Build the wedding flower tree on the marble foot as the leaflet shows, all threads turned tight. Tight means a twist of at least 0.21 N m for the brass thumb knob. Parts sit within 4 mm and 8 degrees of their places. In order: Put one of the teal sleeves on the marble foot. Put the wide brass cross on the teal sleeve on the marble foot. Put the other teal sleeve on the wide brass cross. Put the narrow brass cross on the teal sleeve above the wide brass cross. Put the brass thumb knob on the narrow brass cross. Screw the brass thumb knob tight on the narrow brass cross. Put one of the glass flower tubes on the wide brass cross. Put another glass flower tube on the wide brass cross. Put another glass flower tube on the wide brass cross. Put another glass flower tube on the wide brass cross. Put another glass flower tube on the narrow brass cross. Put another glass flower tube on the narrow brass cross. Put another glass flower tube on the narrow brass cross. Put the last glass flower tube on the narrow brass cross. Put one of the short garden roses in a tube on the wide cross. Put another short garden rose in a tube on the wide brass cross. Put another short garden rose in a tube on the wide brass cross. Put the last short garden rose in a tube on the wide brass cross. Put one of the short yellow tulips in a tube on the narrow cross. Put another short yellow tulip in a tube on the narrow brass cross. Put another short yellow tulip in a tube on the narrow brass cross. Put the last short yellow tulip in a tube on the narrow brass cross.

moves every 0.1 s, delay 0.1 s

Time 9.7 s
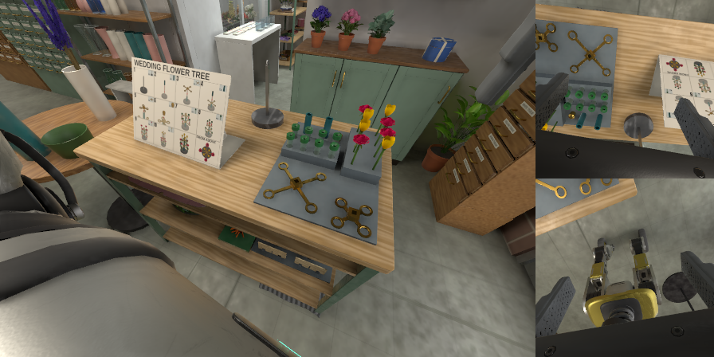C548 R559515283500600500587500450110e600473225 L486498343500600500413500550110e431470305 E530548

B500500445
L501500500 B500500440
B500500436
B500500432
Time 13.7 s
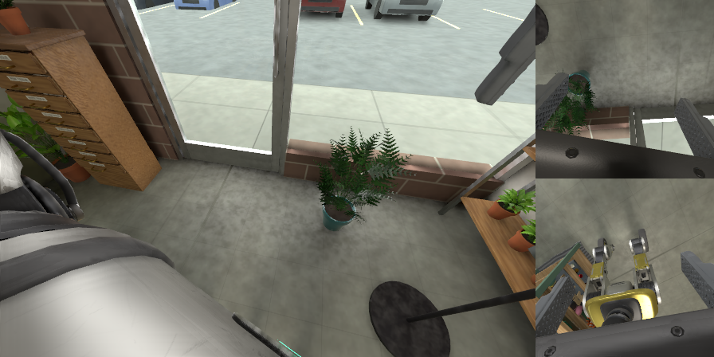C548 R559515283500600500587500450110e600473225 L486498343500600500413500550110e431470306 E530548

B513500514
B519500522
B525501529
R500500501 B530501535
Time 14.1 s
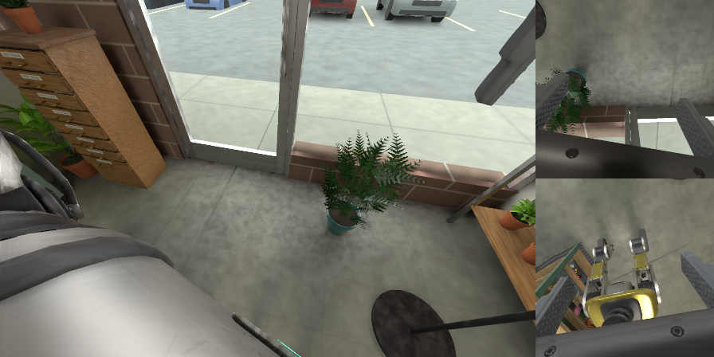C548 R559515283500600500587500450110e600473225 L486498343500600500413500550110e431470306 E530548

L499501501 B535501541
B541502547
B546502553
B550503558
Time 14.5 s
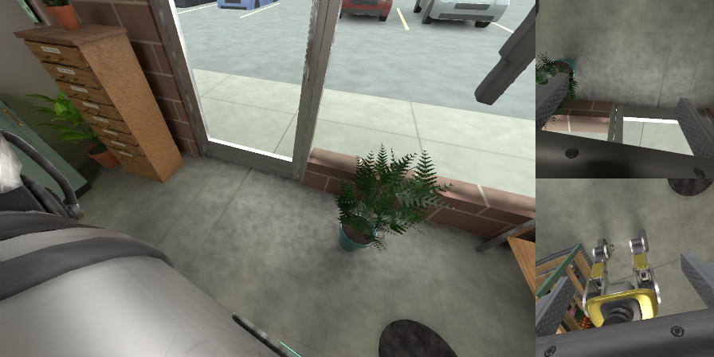C548 R559515283500600500587500450110e600473225 L486498343500600500413500550110e430471306 E530548

L500500501 B554503563
R499500501 B558504567
B561504571
B564504575
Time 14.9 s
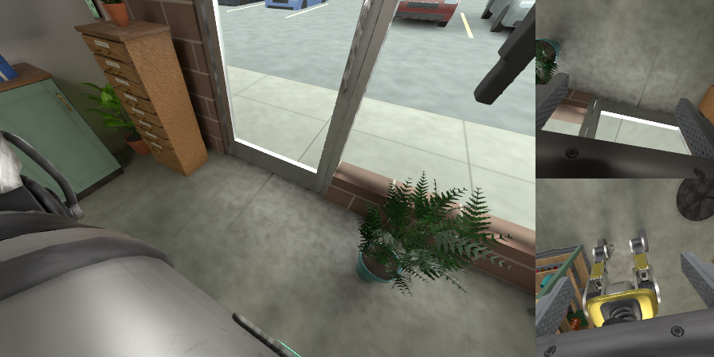C548 R559515283500600500587500450110e600473225 L486498343500600500413500550110e430471305 E530548

B567505578
L499500500 B570505581
B572505583
B573506585
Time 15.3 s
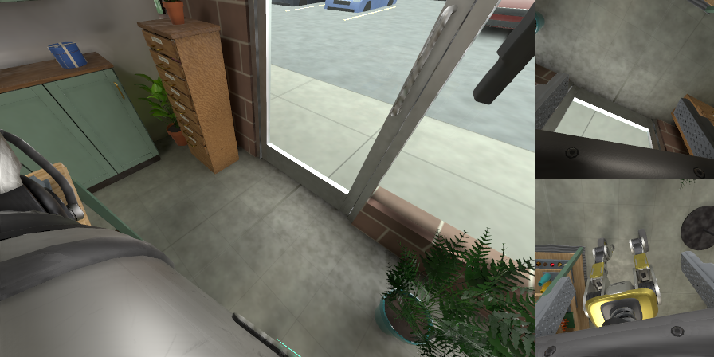C548 R559515283500600500587500450110e600473225 L486498342500600500413500550110e430471305 E530548

B574506585
B574506586
B574506586
L499500500 B573506586
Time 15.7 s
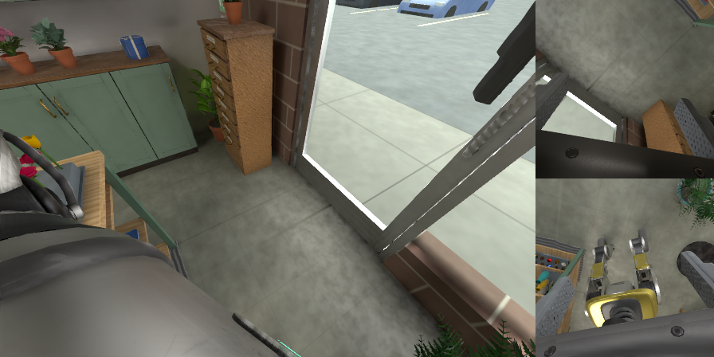C548 R559515283500600500587500450110e599473225 L486498342500600500413500550110e430471305 E530548

B572506584
B571505583
B569505580
L500500500 B567505578
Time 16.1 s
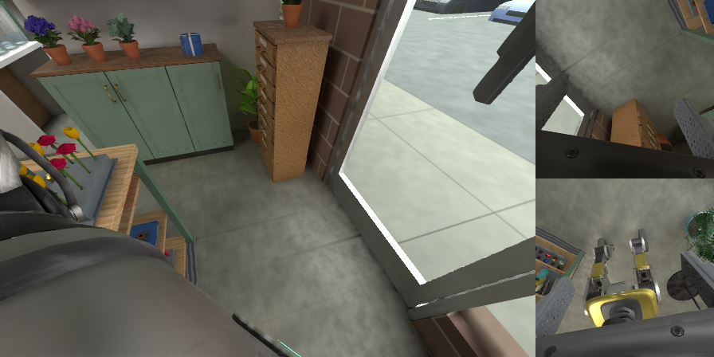C548 R559515283500600500587500450110e600473225 L486498343500600500413500550110e430471305 E530548

B564505574
B561504571
B557503567
B553503562
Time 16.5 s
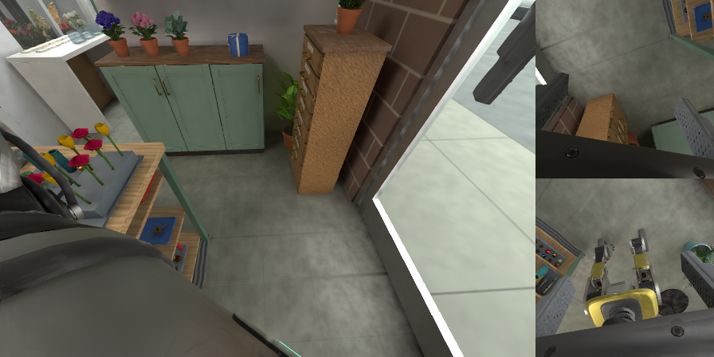C548 R559515283500600500587500450110e600473225 L486498343500600500413500550110e430471305 E530548

B549502557
B545502552
B540502546
R500500499 B534501540
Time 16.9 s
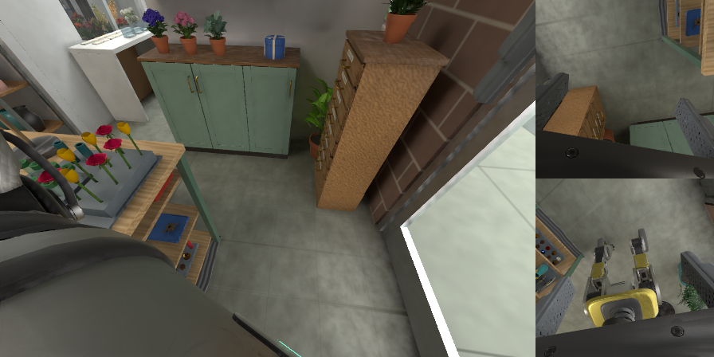C548 R559515283500600500587500450110e599473221 L486498343500600500413500550110e430471304 E530548

L500500499 B529501533
B524500527
B518500521
R500500499 B512500514
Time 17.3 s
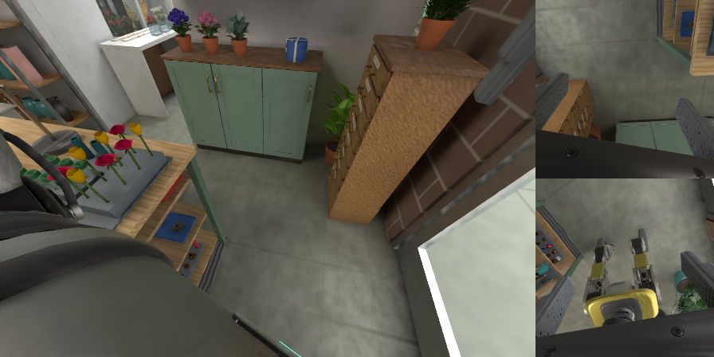C548 R559515283500600500587500450110e600473225 L486499342500600500413500550110e430470305 E530548

L500499499 B506500507
hold
hold
hold
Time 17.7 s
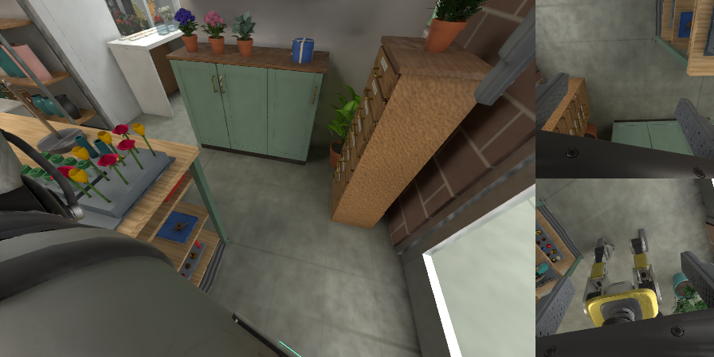C548 R559515283500600500587500450110e600473225 L486498343500600500413500550110e430470305 E530548

R500500500
hold
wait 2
B501500501
B504500502
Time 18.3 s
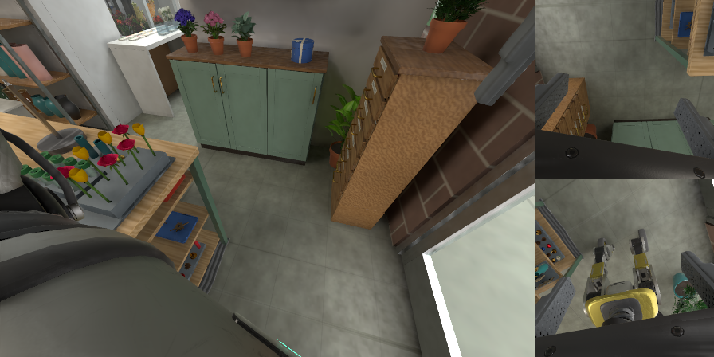C548 R559515283500600500587500450110e600473225 L486498343500600500413500550110e431470305 E530548

B509500505
B515500508
B520500511
B524500513
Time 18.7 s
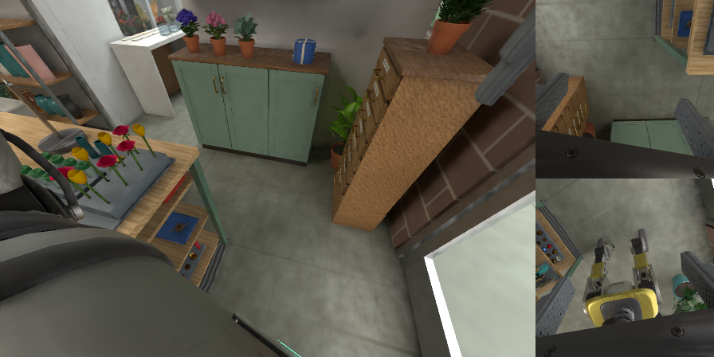C548 R559515283500600500587500450110e601473227 L486498343500600500413500550110e431470306 E530548

B529501515
B533501518
B537501520
B541500522
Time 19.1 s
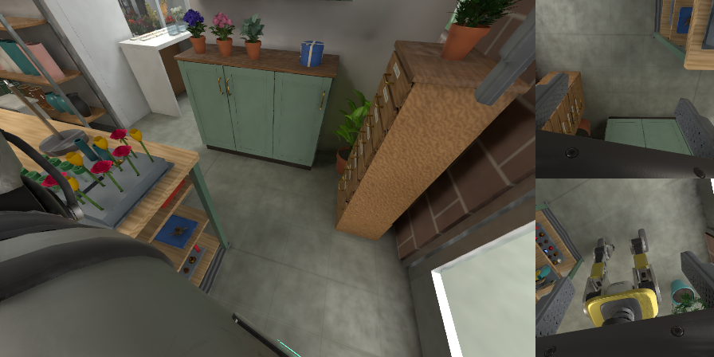C548 R559515283500600500587500450110e601473228 L486498343500600500413500550110e431470307 E530548

L500500500 B546501524
B550501527
B553502529
B556502531
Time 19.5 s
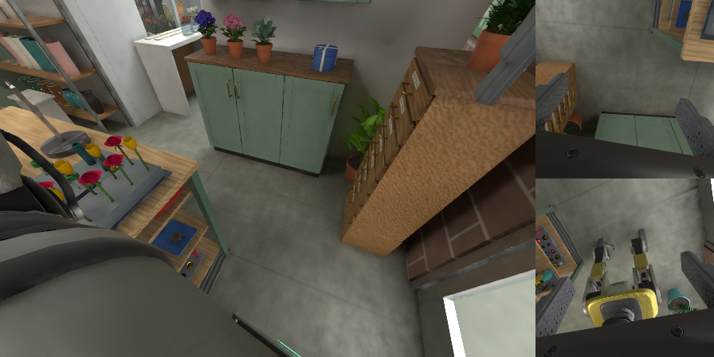C548 R559515283500600500587500450110e601473229 L486498343500600500413500550110e431470307 E530548

B559502532
B562501534
R500500501 B565502535
B568502536
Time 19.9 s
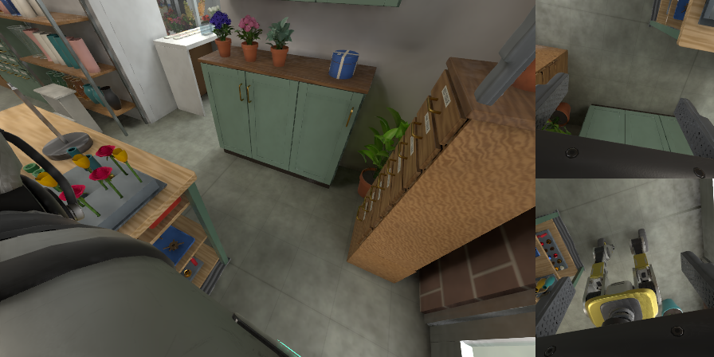C548 R559515283500600500587500450110e602473230 L486498343500600500413500550110e431470308 E530548

B570503538
B571503539
B573503540
L499500500 B574502540
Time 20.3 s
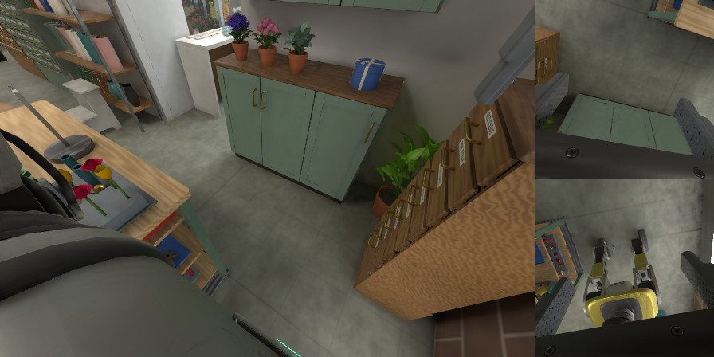C548 R559515283500600500587500450110e602473230 L486498343500600500413500550110e431470308 E530548

B575502541
B576503541
B577503541
B577503541
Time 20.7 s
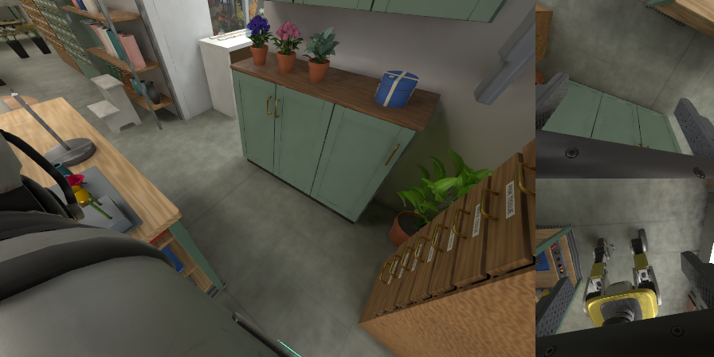C548 R559515283500600500587500450110e602473230 L486498343500600500413500550110e431470308 E530548

B576503541
B575503541
R499500500 B575503541
B574503540
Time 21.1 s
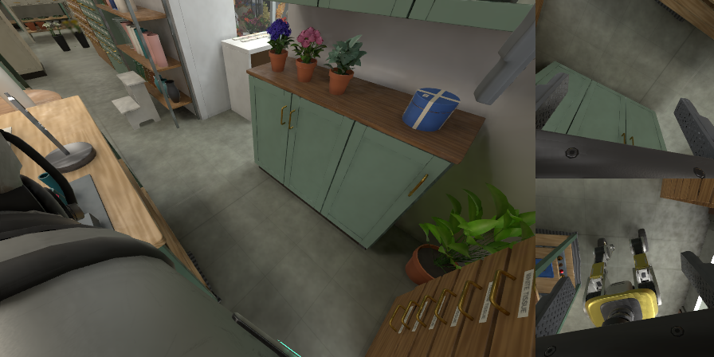C548 R559515283500600500587500450110e602473230 L486498343500600500413500550110e431470308 E530548

B572503539
B570502538
B568502537
B566502536
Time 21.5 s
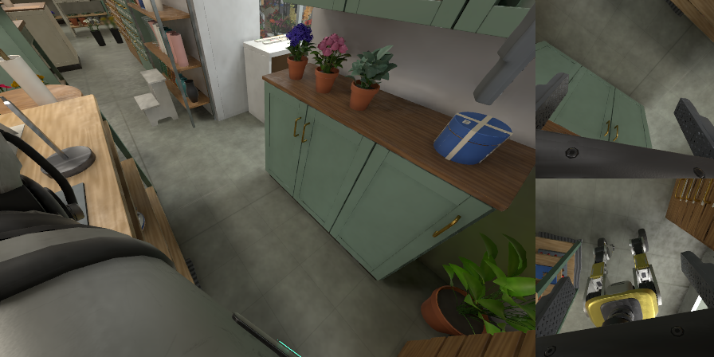C548 R559515283500600500587500450110e602473230 L486498343500600500413500550110e431470307 E530548

B564502535
B561502533
B558502531
B554502529
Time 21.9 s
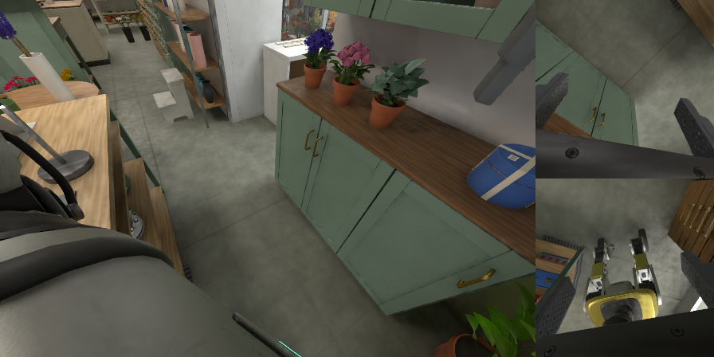C548 R559515283500600500587500450110e601473229 L486498343500600500413500550110e431470307 E530548

B551501528
B547501526
B543501523
B539501521
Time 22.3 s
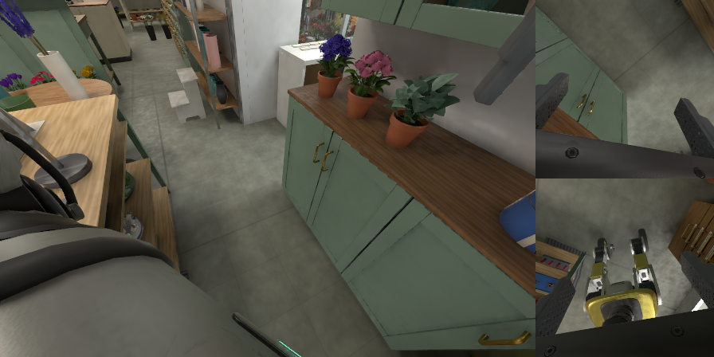C548 R559515283500600500587500450110e601473228 L486498343500600500413500550110e431470307 E530548

B535500519
R500500499 L501500500 B530500517
B525500514
B521500511
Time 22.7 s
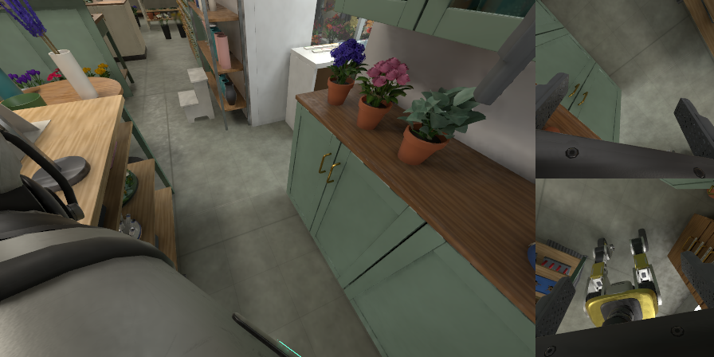C548 R559515283500600500587500450110e600473226 L486499343500600500413500550110e431470306 E530548

B517500509
B512500506
B507500504
hold
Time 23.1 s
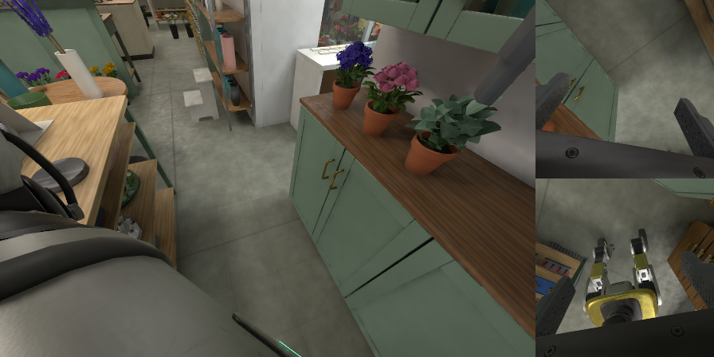C548 R559515283500600500587500450110e600473225 L486499343500600500413500550110e431470305 E530548

hold
hold
hold
L500500500
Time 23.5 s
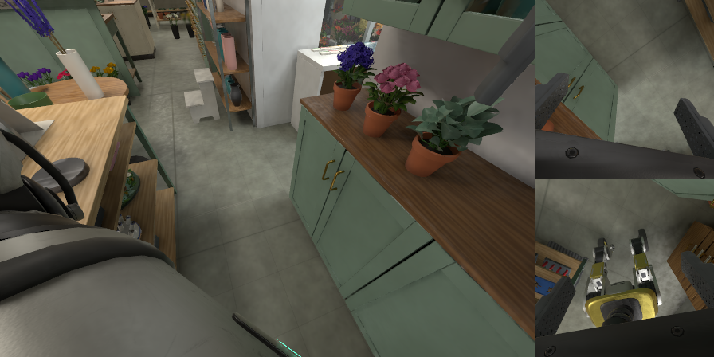C548 R559515283500600500587500450110e600473225 L486498343500600500413500550110e431470305 E530548

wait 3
B502500504
B506500510
B511500517
B515500523
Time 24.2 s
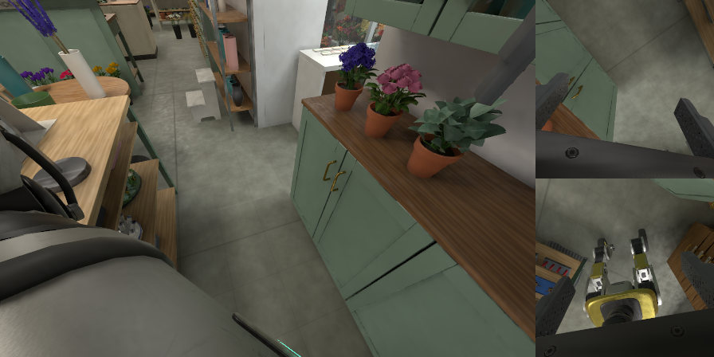C548 R559515283500600500587500450110e600473227 L486498343500600500413500550110e430470306 E530548

B518501529
B522501535
R499500501 L499500500 B525501541
B529501547
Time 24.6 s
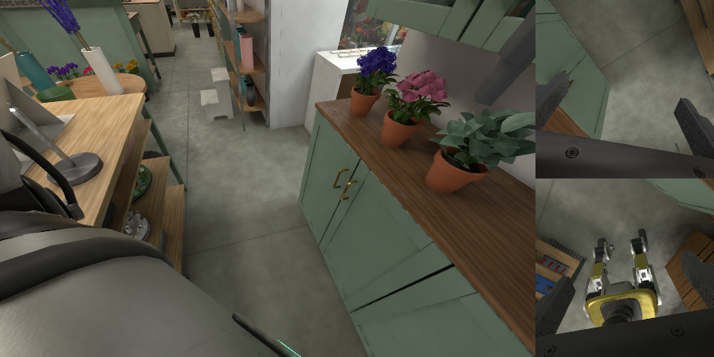C548 R559515283500600500587500450110e601473228 L486498343500600500413500550110e430470306 E530548

B532501552
L499500501 B535502557
B538502562
B541503566
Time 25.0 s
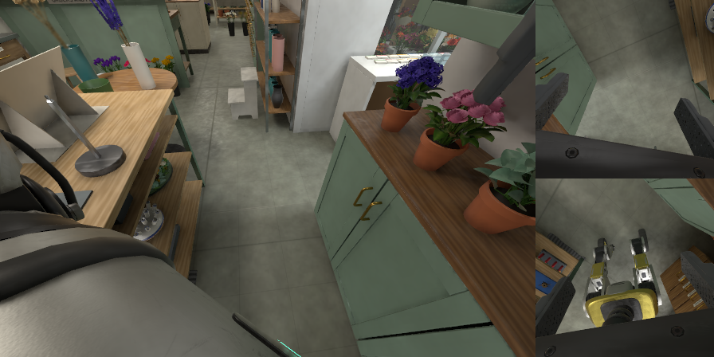C548 R558515283500600500587500450110e601473230 L486498343500600500413500550110e429470306 E530548

B544503570
B546503573
B547503577
B549504580
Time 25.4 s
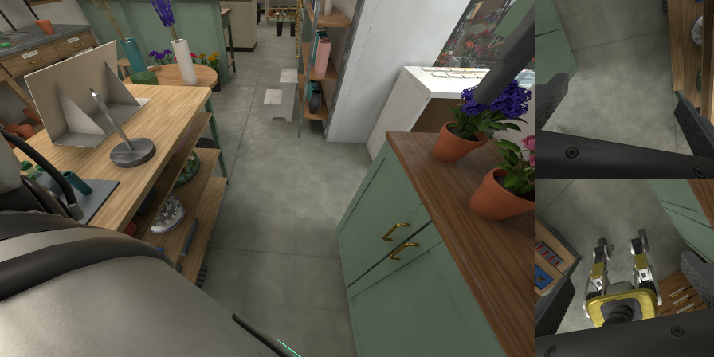C548 R558515283500600500587500450110e601473230 L486498343500600500413500550110e429470306 E530548

L499500500 B551504582
R499500501 B552504584
B553504585
B553504586
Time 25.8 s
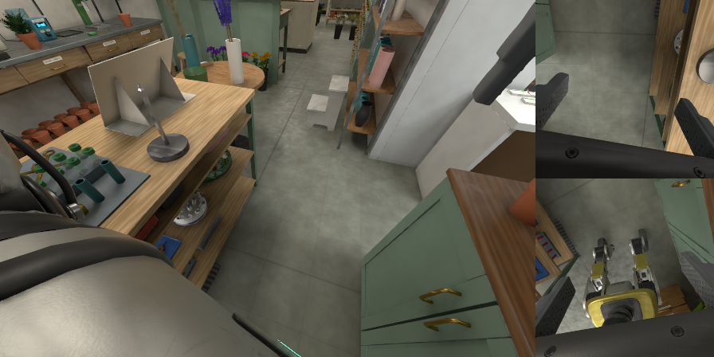C548 R558515283500600500587500450110e601473231 L486498343500600500413500550110e429471306 E530548

B553504587
B553504587
B554504586
B553504585
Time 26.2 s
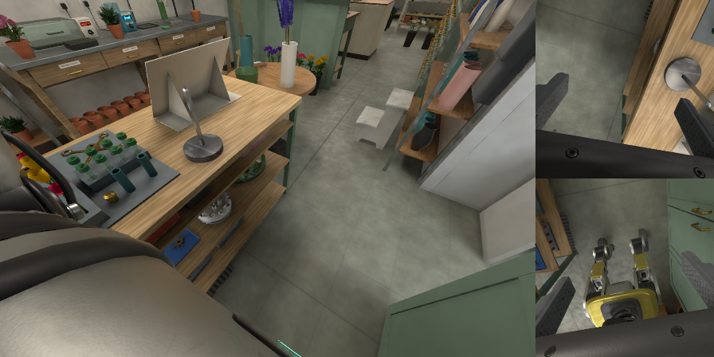C548 R558515283500600500587500450110e601473231 L486498343500600500413500550110e429471306 E530548

B552504584
B550504582
B549504580
B547504577
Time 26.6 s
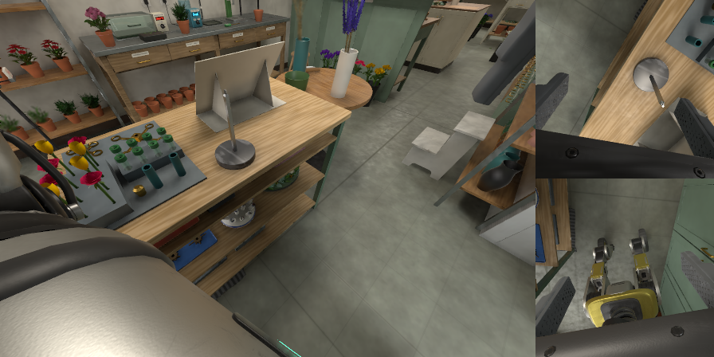C548 R558515283500600500587500450110e601473231 L486498343500600500413500550110e429471306 E530548

B546503573
B543503569
B541502566
B538502562
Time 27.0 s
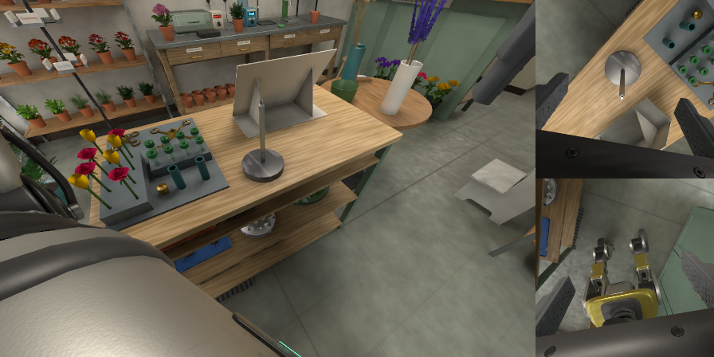C548 R558515283500600500587500450110e601473230 L486498343500600500413500550110e429470305 E530548

B535502557
B532502551
B528501546
R500500499 L500500499 B525501540
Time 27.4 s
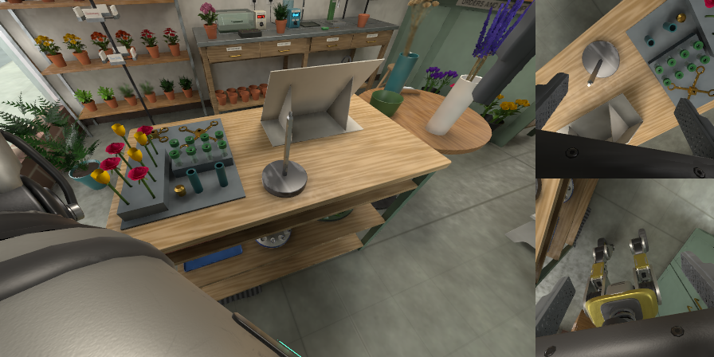C548 R558515283500600500587500450110e600473228 L486498343500600500413500550110e430471305 E530548

B521500535
B518500529
L501500500 B514500523
B510501516
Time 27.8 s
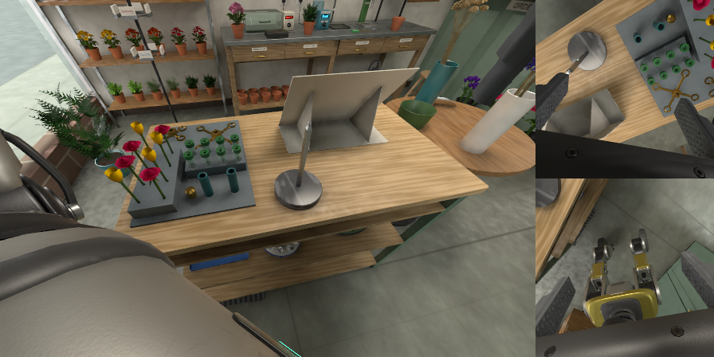C548 R558515283500600500587500450110e600473226 L486498343500600500413500550110e430470305 E530548

R500500499 B506500510
hold
hold
hold
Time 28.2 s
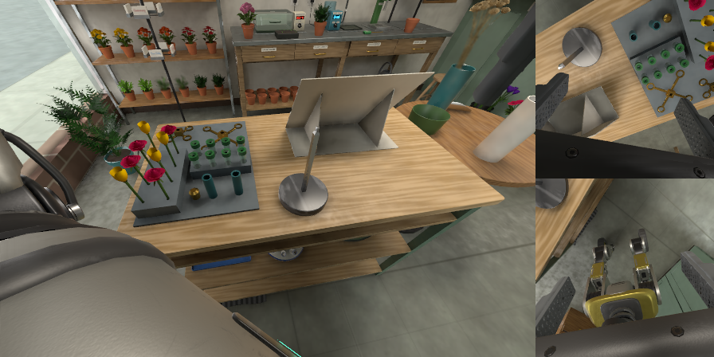C548 R559515283500600500587500450110e600473225 L486498343500600500413500550110e431470305 E530548

L500500500
hold
hold
hold
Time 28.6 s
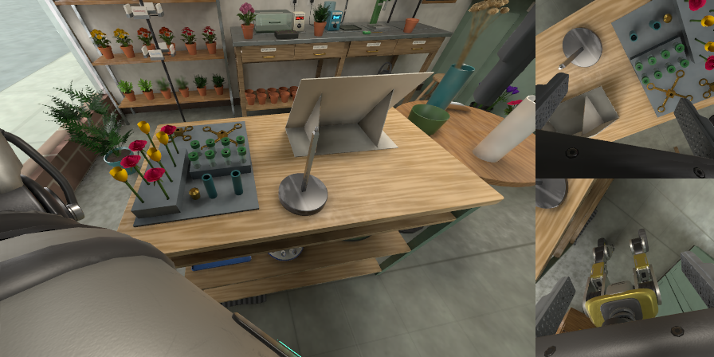C548 R559515283500600500587500450110e600473225 L486498343500600500413500550110e431470305 E530548

L500500501
L499500507503499499500
L497501517507498497500e496499496
L493500528512497496500e493498493
L488498538517497496500e491497491
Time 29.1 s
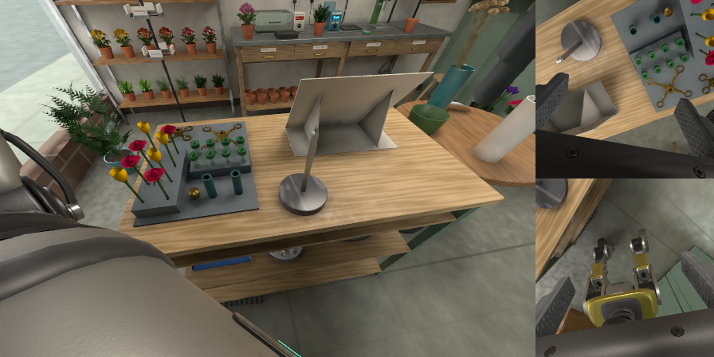C548 R559515283500600500587500450110e600473225 L485499348503600507412499548110e429470304 E530548

L481495548521497496500e488498489
L473491556525497497500e486498487
L464486561529498499500e484499485
L455480562531499501500e482499483
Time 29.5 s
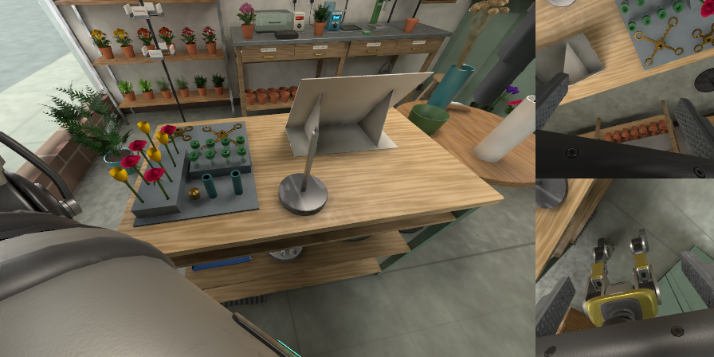C548 R559515283500600500587500450110e600473225 L476496369507592538410489542110e424469299 E530548

L446475560532501505500e481501482
L440471554532502509500e481502482
L438469546531502512500e481503482
L439469536529503514500e482504482
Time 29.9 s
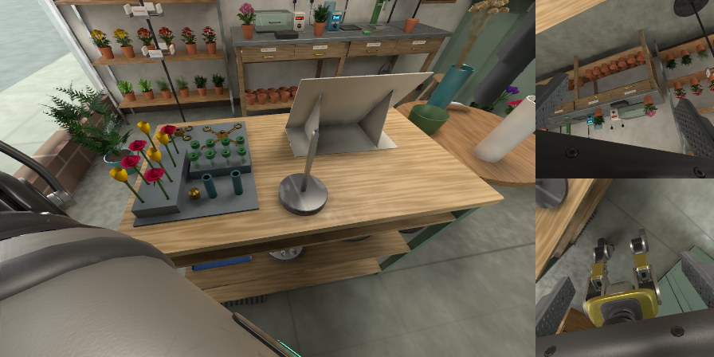C548 R559516283500600500587500450110e600473225 L453485393501566575413464533110e416470292 E530548

L442472527526503515500e483504483
L448476519522503516500e485505485
L457481513518503515500e488504487
L466486508514503513500e490504490
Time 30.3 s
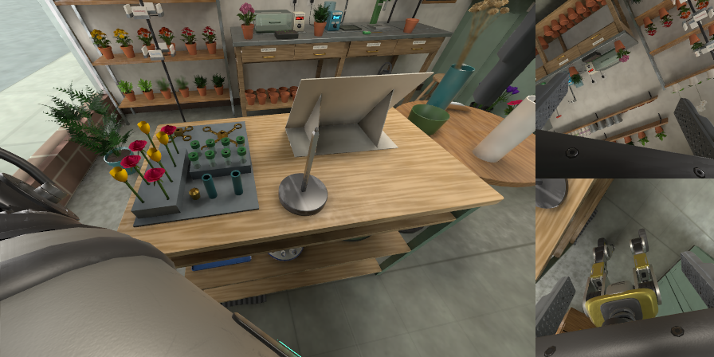C548 R559515283500600500587500450110e600473225 L430474404494536593425436520110e409472286 E530548

L474490504510502511500e492503492
L483494502506501508500e495502495
L492497501503501504500e498501497
hold
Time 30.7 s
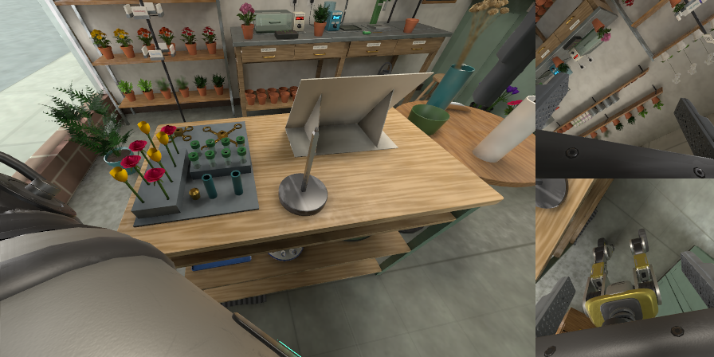C548 R559516283500600500587500450110e600473225 L420471405493522597436424513110e407474283 E530548

L499500500
hold
L500500500
hold
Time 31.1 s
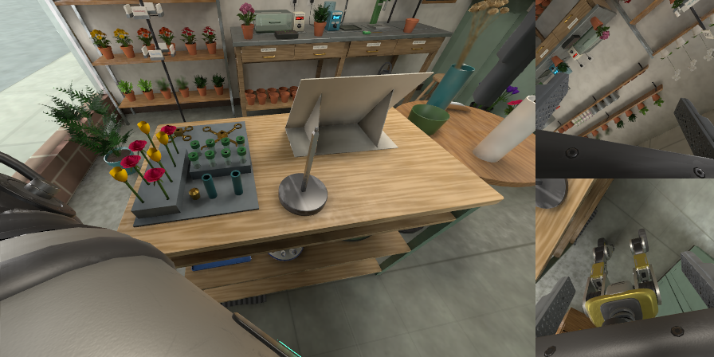C548 R559516283500600500587500450110e600473225 L420471405494522597436424513110e407474283 E530548

L498499500501500501500
L494498501503501504500
L490498502505502506500
L487498502506503509500
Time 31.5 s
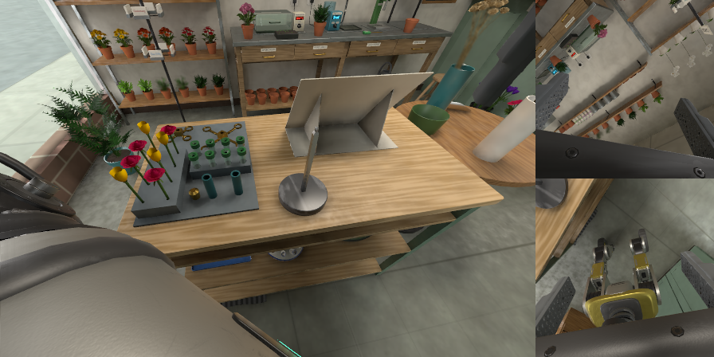C548 R559516283500600500587500450110e600473225 L418470406494518598440421510110e405475283 E530548

L484498502507504512500
L483498502509506516500
L484501503511507519500
L487505502511508521500e481523500
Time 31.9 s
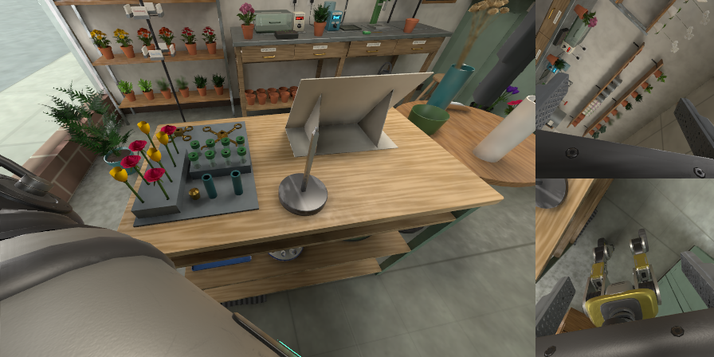C548 R559516283500600500587500450110e600473225 L411469407499504600460408503110e400480282 E530548

L493509501512510524500e481526500
L500514500513512526500
L510522499513514529500
L520529498513517531500
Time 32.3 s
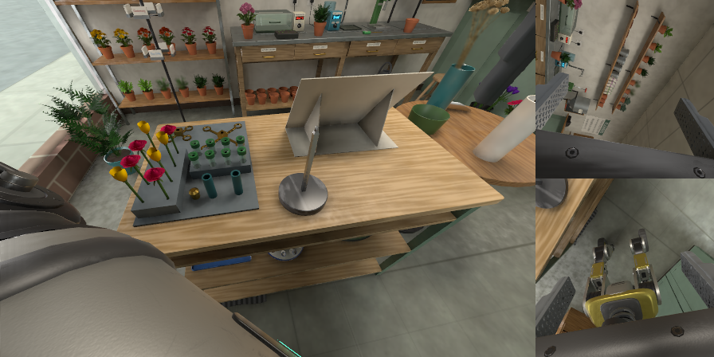C548 R559515283500600500587500450110e600473225 L411475407518489598497401489110e392492282 E530548

L531536495514519532500
L542542490515522533500e488535510
L553548485516525534500e491536514
L560555479517528534500e495533515
